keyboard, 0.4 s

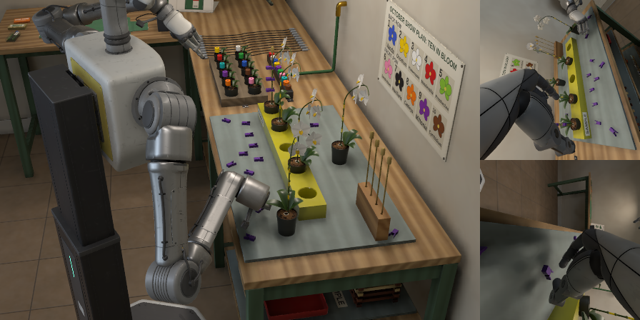R 43 1122 1487, 51 71 48, -69 1 73, 11, tips 17 32 122, 18 71 124, 7 47 80, -10 44 71. L -176 831 1981, 39 86 31, -62 0 79, 55, tips 11 -2 134, 16 -100 135, 7 -47 80, -11 -44 71. Base. Camera 1163, -1 54 84, 100 2 0

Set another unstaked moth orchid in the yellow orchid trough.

R> a27 r6 s35 i5 q10 z17 thumb -2 -11 0 index -1 11 1
